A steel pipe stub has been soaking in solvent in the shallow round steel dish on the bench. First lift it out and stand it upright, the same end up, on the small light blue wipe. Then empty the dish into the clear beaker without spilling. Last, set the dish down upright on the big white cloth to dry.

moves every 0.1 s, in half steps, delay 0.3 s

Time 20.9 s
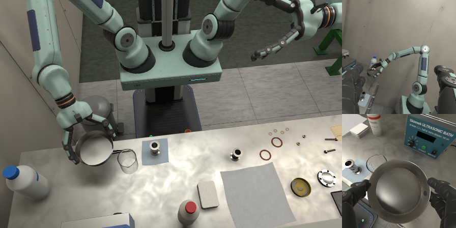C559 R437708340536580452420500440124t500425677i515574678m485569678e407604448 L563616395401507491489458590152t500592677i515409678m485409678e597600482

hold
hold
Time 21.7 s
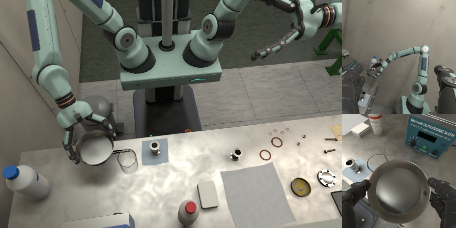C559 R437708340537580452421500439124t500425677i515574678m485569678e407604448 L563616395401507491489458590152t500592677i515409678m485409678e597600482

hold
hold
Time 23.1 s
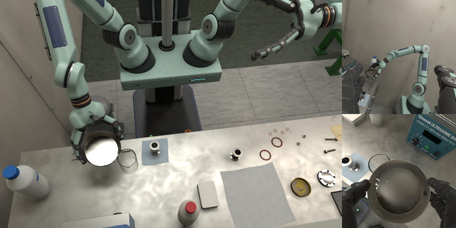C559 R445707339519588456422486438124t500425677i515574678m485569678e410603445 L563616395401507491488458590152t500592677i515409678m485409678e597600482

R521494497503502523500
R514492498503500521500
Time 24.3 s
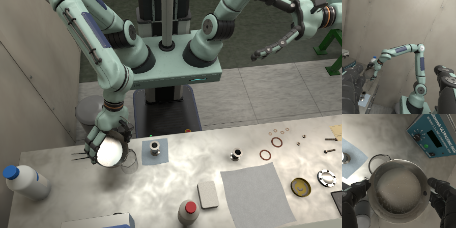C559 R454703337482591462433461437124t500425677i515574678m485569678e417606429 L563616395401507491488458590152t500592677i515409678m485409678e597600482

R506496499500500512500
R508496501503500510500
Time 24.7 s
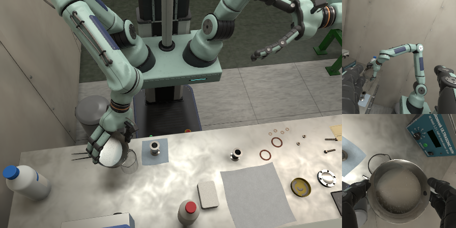C559 R455703337474589464437456436124t500425677i515574678m485569678e420607425 L563616395401507491488458590152t500592677i515409678m485409678e597600482

R508498499502500512500
R508498499502500514500
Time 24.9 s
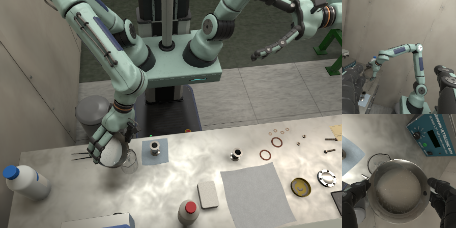C559 R455702337470589464439454436124t500425677i515574678m485569678e422607423 L563616395401507491488458590152t500592677i515409678m485409678e597600482

R510498499504500517500
R510498499504500517500
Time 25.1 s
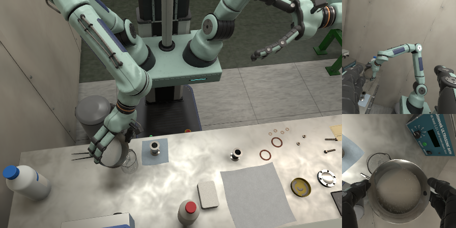C559 R456702337466587465441451435124t500425677i515574678m485569678e423608421 L563616395401507491488458590152t500592677i515409678m485409678e597600482

R510498497502500516500
R510498497502500516500
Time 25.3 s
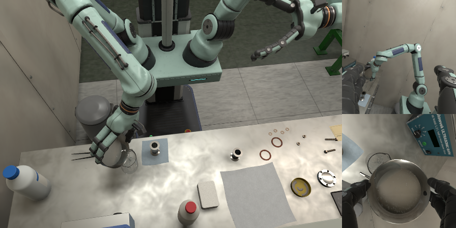C559 R457702337462586466444449435124t500425677i515574678m485569678e425608419 L563616395401507491488458590152t500592677i515409678m485409678e597600482

R512498498504500519500
R512496498503500521500
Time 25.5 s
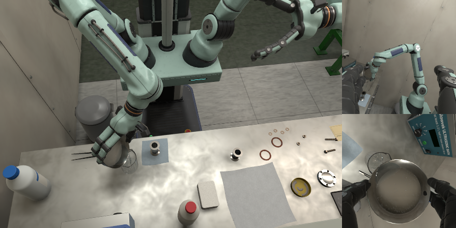C559 R458702336457584467447447434124t500425677i515574678m485569678e428609416 L563616395401507491488458590152t500592677i515409678m485409678e597600482

R512498500503500523500
R514500498505500523500
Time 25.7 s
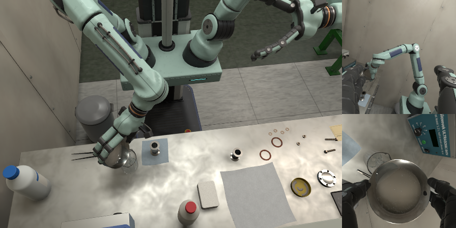C559 R458701336452581468450444434124t500425677i515574678m485569678e431610414 L563616395401507491488458590152t500592677i515409678m485409678e597600482

R516500498505500525500
R516502498505500527500
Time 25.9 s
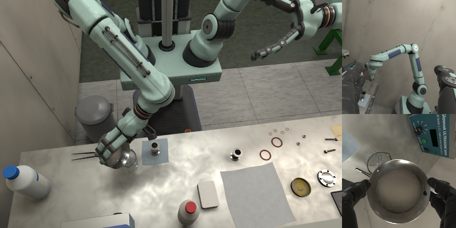C559 R460701336446578469454442433124t500425677i515574678m485569678e436611411 L563616395401507491488458590152t500592677i515409678m485409678e597600482

R516502498505500527500
R517502496504500529500
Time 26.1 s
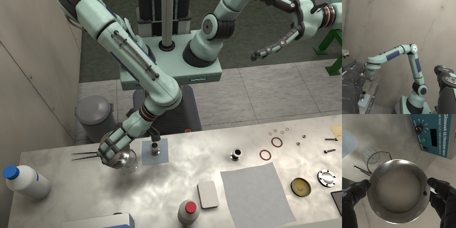C559 R461701336440574470459439432124t500425677i515574678m485569678e441613408 L563616395401507491488458590152t500592677i515409678m485409678e597600482

R517502496504500529500
R517504496505500527500
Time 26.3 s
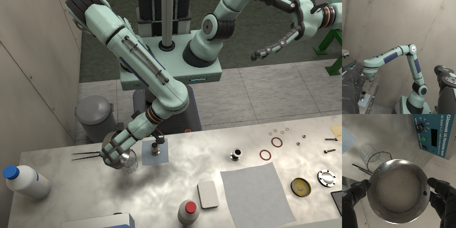C559 R462701336433568471465437431124t500425677i515574678m485569678e447615406 L563616395401507491488458590152t500592677i515409678m485409678e597600482

R514504498505500525500
R512504500503500521500
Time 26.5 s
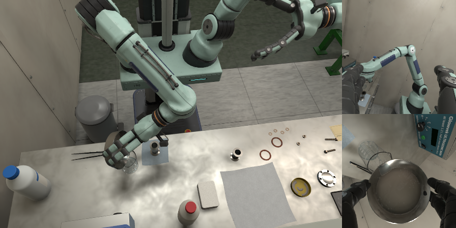C559 R464701335426562473472435429124t500425677i515574678m485569678e453617403 L563616395401507491488458590152t500592677i515409678m485409678e597600482

R510502499502500516500
R506500499502500514500
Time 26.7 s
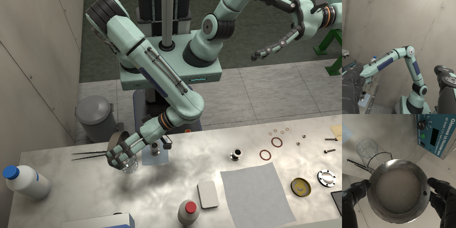C559 R465701335420554474478434428124t500425677i515574678m485569678e460619401 L563616395401507491488458590152t500592677i515409678m485409678e597600482

R504498499501500510500
hold
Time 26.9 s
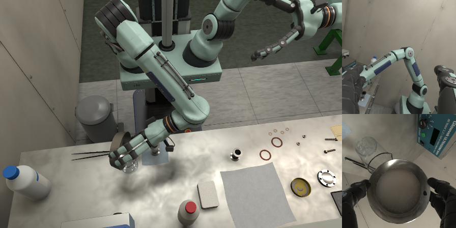C559 R467702335416548474484433427124t500425677i515574678m485569678e466621400 L563616395401507491488458590152t500592677i515409678m485409678e597600482

R500500500502500502500
hold
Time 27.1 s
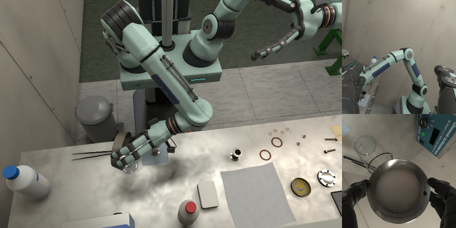C559 R467701334414544475487433427124t500425677i515574678m485569678e470623400 L563616395401507491489458590152t500592677i515409678m485409678e597600482

hold
hold
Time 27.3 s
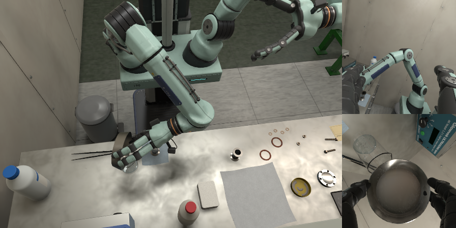C559 R468701334413543475488433427124t500425677i515574678m485569678e471623400 L563616395401507491489458590152t500592677i515409678m485409678e597600482

hold
R498498502499500496500
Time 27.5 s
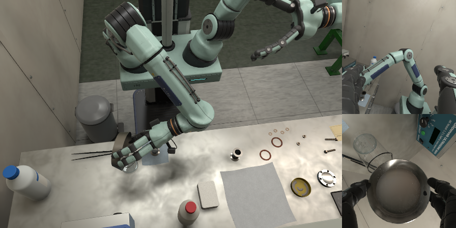C559 R468702334413542475489434426124t500425677i515574678m485569678e471623399 L563616395401507491489458590152t500592677i515409678m485409678e597600482

R496496501497500492500
R490494503496500485500
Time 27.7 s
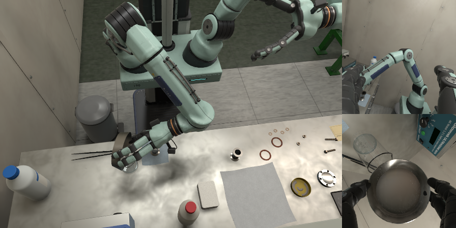C559 R468702334413542475489433426124t500425677i515574678m485569678e471623399 L563616395401507491489458590152t500592677i515409678m485409678e597600482

R486496502497500477500
R482494502496500471500
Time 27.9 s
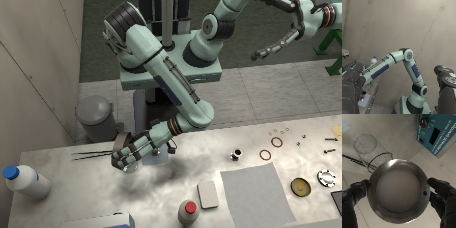C559 R468701334413543475488433426124t500425677i515574678m485569678e470623400 L563616395401507491489458590152t500592677i515409678m485409678e597600482

R479492503494500467500
R479490505493500463500
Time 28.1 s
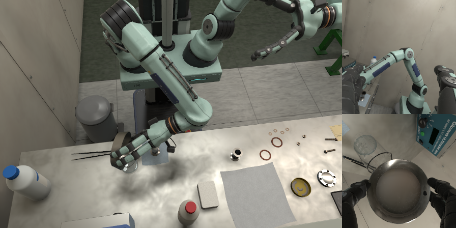C559 R467701335416547474485433427124t500425677i515574678m485569678e467621400 L563616395401507491489458590152t500592677i515409678m485409678e597600482

R479490505493500463500t500520501i500481502
R477492505493500463500
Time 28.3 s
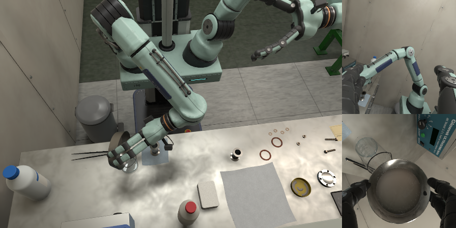C559 R465701335421555474478434428124t500425677i515574678m485569678e460619402 L563616395401507491489458590152t500592677i515409678m485409678e597600482

R477494505493500461500
R477496505493500461500
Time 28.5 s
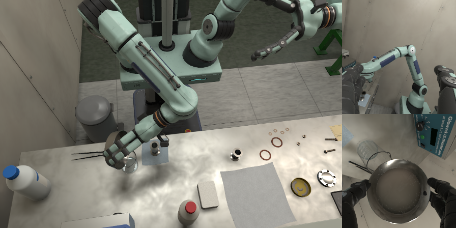C559 R463700335429564472469435430124t500425677i515574678m485569678e451615405 L563616395401507491489458590152t500592677i515409678m485409678e597600482

R477496505495500461500e423482549
R486494502495500461500
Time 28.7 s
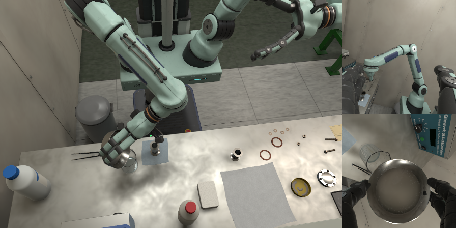C559 R461700336438573470461438432124t500424677i515573678m485568678e442612409 L563616395401507491489458590152t500592677i515409678m485409678e597600482

R496492499493500463500
R512492498493500463500
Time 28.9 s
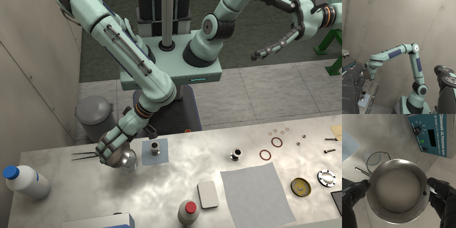C559 R459700336449580468452443434124t500424676i515573678m485568678e434610414 L563616395401507491489458590152t500592677i515409678m485409678e597600482

R523492495493500461500
R527492493493500461500
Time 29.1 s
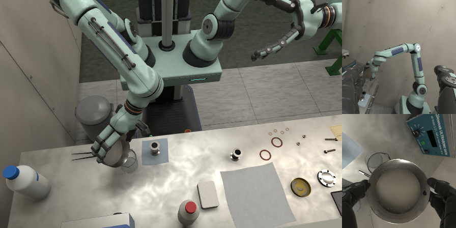C559 R457699336461586466444449435124t500424676i515573678m485568678e426608419 L563616395401507491489458590152t500592677i515409678m485409678e597600482

R531490494493498461500
R545490492493498461500
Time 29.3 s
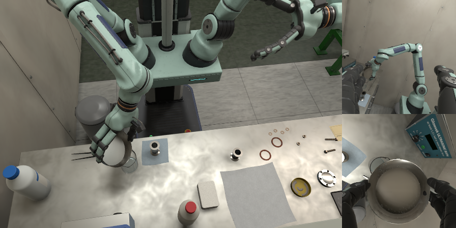C559 R459699336473589464437455436124t500424676i515573678m485568678e422607424 L563616395401507491489458590152t500592677i515409678m485409678e597600482

R562492488493498463500
R583494482494498467500
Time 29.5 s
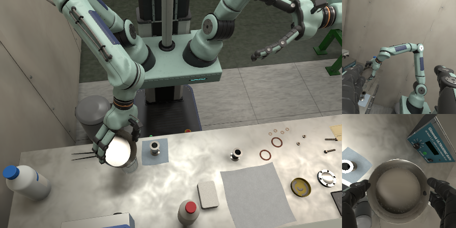C559 R462698335485591462431463438124t500424676i515573678m485568678e419606428 L563616395401507491489458590152t500592677i515409678m485409678e597600482

R598496478496498471500
R606496477497498477500
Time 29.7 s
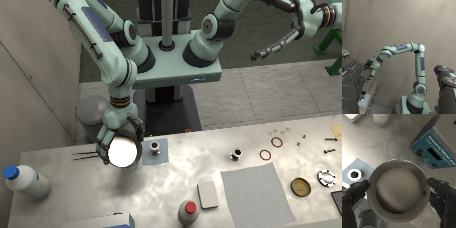C559 R467697335499591459427471438124t500424676i515573678m485568678e417605430 L563616395401507491489458590152t500592677i515409678m485409678e597600482

R608498477496498485500e523522444
R610500478497498490500
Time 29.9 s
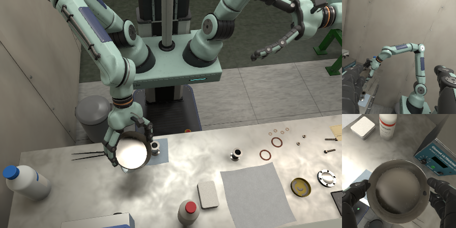C559 R476696333510590457424479438124t500424676i515573678m485568678e417606429 L563616395401507491489458590152t500592677i515409678m485409678e597600482

R609500480499498492500
R609500480497498492500
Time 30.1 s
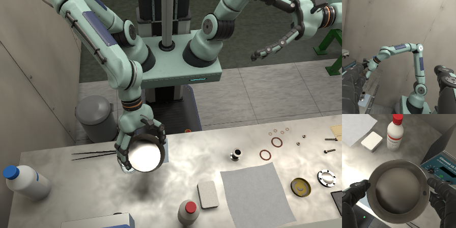C559 R487696330518588456423485438124t500424676i515573678m485568678e419607425 L563616395401507491488458590152t500592677i515409678m485409678e597600482

R607500479497498492500
R607500479497498494500
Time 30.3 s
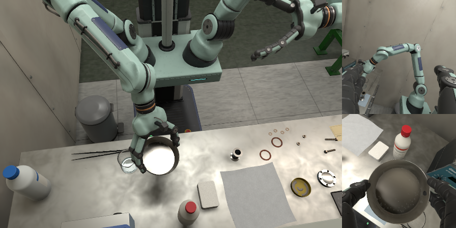C559 R499696328521587456422487438124t500424676i515573678m485568678e423610418 L563616395401507491488458590152t500592677i515409678m485409678e597600482

R608500477497498494500
R608498477497498492500e564532454
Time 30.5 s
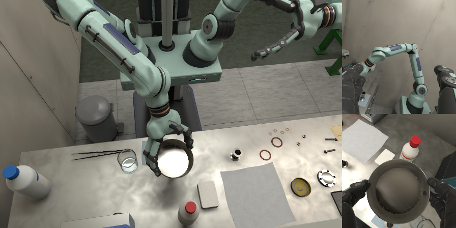C559 R511696326524586456423489438124t500424676i515573678m485568678e428612412 L563616395401507491488458590152t500592677i515409678m485409678e597600482

R607498479e566534456
R607500479497498494500
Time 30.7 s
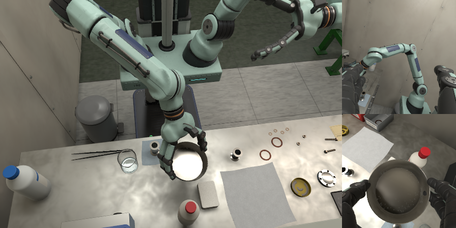C559 R522696323526586455423491437124t500424676i515573678m485568678e435615406 L563616395401507491488458590152t500592677i515409678m485409678e597600482

R609500480497498492500
R608500477497498492500
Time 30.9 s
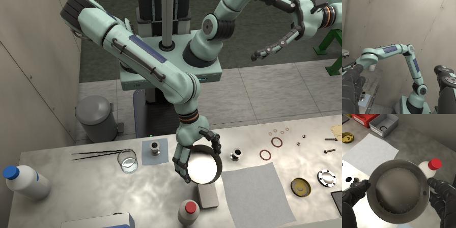C559 R534696321529585455423493437124t500424676i515573678m485568678e442618401 L563616395401507491488458590152t500592677i515409678m485409678e597600482

R606502477497500492500
R604512477497500492500
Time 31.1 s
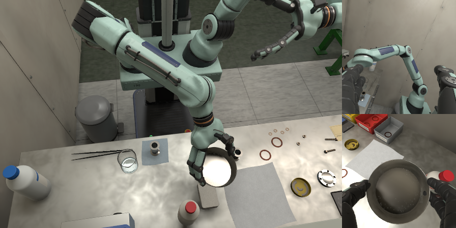C559 R546696319530584455423494436124t500424676i515573678m485568678e451622397 L563616395401507491488458590152t500592677i515409678m485409678e597600482

R601526479497498494500
R591548479497498494500e575564477
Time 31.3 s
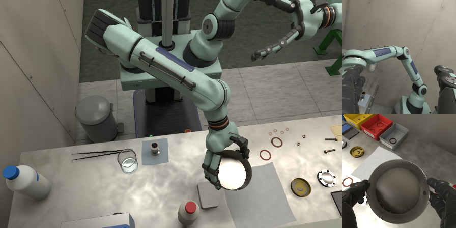C559 R558696317533583455423496436124t500424676i515573678m485568678e460626394 L563616395401507491488458590152t500592677i515409678m485409678e597600482

R577568480
R557582481499500496500
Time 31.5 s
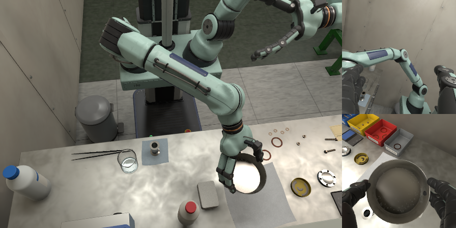C559 R569697314535582455423498436124t500424676i515573678m485568678e469631392 L563616395401507491488458590152t500592677i515409678m485409678e597600482

R538588487
R521586491
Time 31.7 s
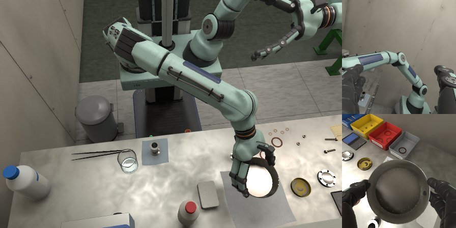C559 R580702312537581455424499436124t500424676i515573678m485568678e478638389 L564616395401507491488458590152t500592677i515409678m485409678e597600482

R509576493496498498500
R503562494
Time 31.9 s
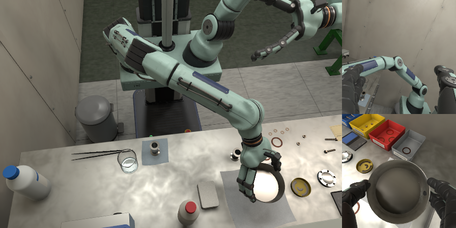C559 R587711310538581455423500436124t500424676i515573678m485568678e484645388 L563616395401507491488458590152t500592677i515409678m485409678e597600482

R501550496
R500536498
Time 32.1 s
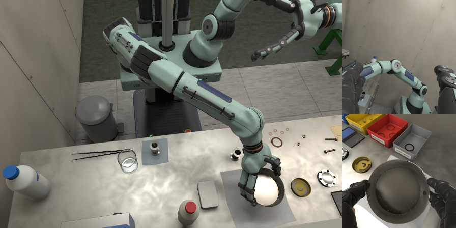C559 R589720309538581455423500436124t500424676i515573678m485568678e488650386 L563616395401507491488458590152t500592677i515409678m485409678e597600482

R500524498
R500512500
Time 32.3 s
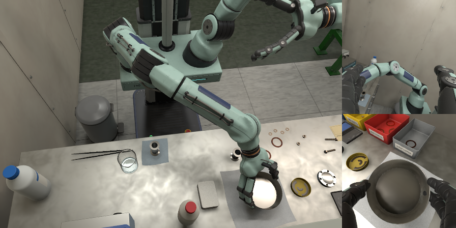C559 R590727309539580454424500435124t500424676i515573678m485568678e488653385 L563616395401507491488458590152t500592677i515409678m485409678e597600482

hold
hold
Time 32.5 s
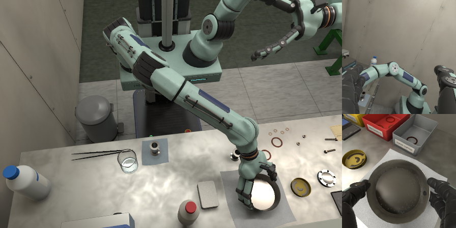C559 R590732308539580454424500435124t500424676i515573678m485568678e488655384 L563616395401507491489458590152t500592677i515409678m485409678e597600482

hold
hold
